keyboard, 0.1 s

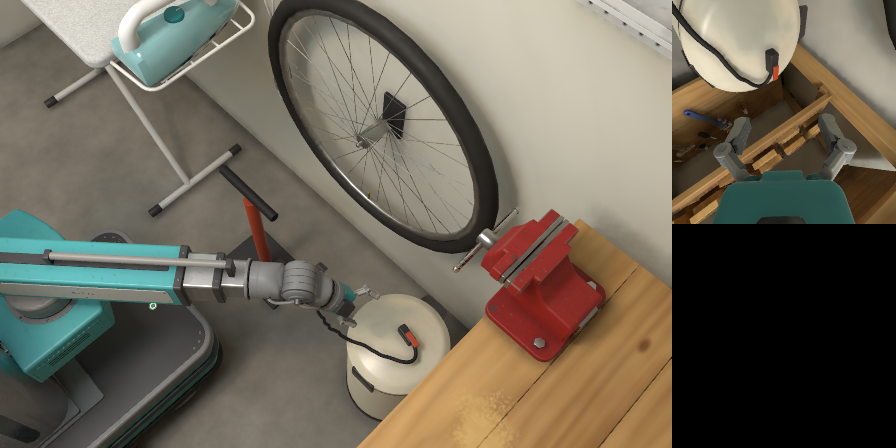R 52 1333 485, 69 72 -4, 61 -55 57, 70. Camera 1880, -1 89 46, 100 1 0

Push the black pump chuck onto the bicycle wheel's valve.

> f9
